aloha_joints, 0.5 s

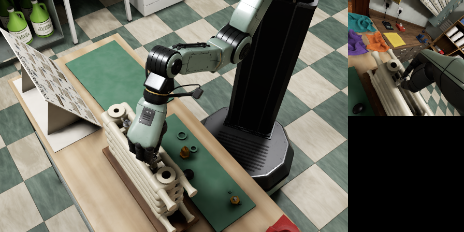R joints 19 37 85 10 -86 -14, 754 -178 262, 0 1 -100, 100 -5 0, 7, tips 16 38 149, 21 75 150, 8 52 89, -14 49 80. Torso joints 792. Base. Camera 1227 77 1126, -56 -23 -79, -38 93 0
[0.337, 0.637, 1.491, 0.176, -1.504, -0.237, 0.06, 0.016, 0.038, 0.149, 0.021, 0.075, 0.150, 0.008, 0.052, 0.089, -0.014, 0.049, 0.080, 0.792, 0.000, 0.000, 0.000]

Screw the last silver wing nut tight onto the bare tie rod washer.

[0.173, 0.648, 1.472, -0.361, -1.574, 0.516, 0.00, 0.026, 0.040, 0.148, 0.021, 0.072, 0.149, 0.008, 0.052, 0.089, -0.014, 0.048, 0.079, 0.792, 0.000, 0.000, 0.000]
